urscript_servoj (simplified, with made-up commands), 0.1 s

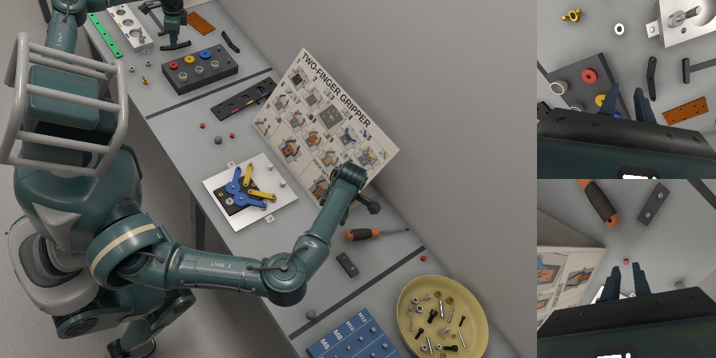R joints 108 48 -108 77 -77 88 -107, 541 -328 906, 0 0 -100, -72 -70 0, 22. L joints 113 59 -120 67 -75 86 -28, 515 475 886, -1 -1 -100, 55 84 -1, 28. Torso joints 279. Base. Camera -42 -629 1995, 39 38 -84, 81 -57 13
right: servoj([1.8882, 0.8305, -1.8906, 1.3356, -1.3492, 1.5392, -1.8721])
right: rq_move(205)
left: servoj([1.9675, 1.0222, -2.0909, 1.1740, -1.3021, 1.4941, -0.4917])
left: rq_move(191)
set_torso([0.279])
set_base([0.000, 0.000, 0.0000])

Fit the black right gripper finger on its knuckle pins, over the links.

left: servoj([1.9253, 1.0056, -2.0854, 1.0065, -1.2970, 1.4981, -0.4934])
set_base([0.000, 0.000, 0.0001])
